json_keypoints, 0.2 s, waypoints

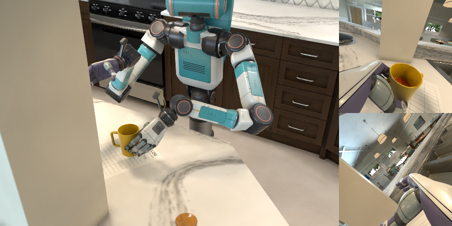R 589 -115 279, 82 56 -9, 56 -83 -4, 93, tips 15 -10 122, 21 103 119, 4 105 123, -13 105 119, -28 101 98. L 623 54 82, 20 -72 -67, -96 -27 0, 61, tips 15 -9 123, 20 -87 123, 4 -82 123, -12 -80 120, -28 -81 106. Camera 1509 797 906, -71 -47 -52, -54 84 -2
{"right": {"points": [490.4, -182.1, 289.0, 557.8, -68.1, 280.9, 620.9, -161.9, 276.3], "thumb": [14.8, -9.7, 122.0], "index": [21.3, 103.4, 119.1], "middle": [3.9, 105.1, 122.9], "ring": [-12.6, 105.4, 119.5], "little": [-28.4, 101.5, 98.4]}, "left": {"points": [599.8, 139.9, 162.1, 584.4, 43.1, 81.9, 662.5, 64.7, 81.8], "thumb": [15.0, -8.8, 122.7], "index": [20.4, -87.4, 123.0], "middle": [3.8, -82.3, 123.1], "ring": [-12.5, -80.0, 119.6], "little": [-27.5, -81.4, 106.5]}}

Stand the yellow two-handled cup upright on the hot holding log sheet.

{"right": {"points": [490.1, -182.0, 289.0, 557.4, -68.0, 280.8, 620.6, -161.7, 276.4]}, "left": {"points": [606.6, 102.3, 153.6, 593.4, 8.1, 73.3, 658.2, 22.1, 73.5], "thumb": [17.5, -31.2, 118.9], "index": [20.2, -74.1, 123.9], "middle": [4.1, -75.1, 122.1], "ring": [-12.5, -79.8, 119.6], "little": [-27.5, -81.4, 106.6]}}
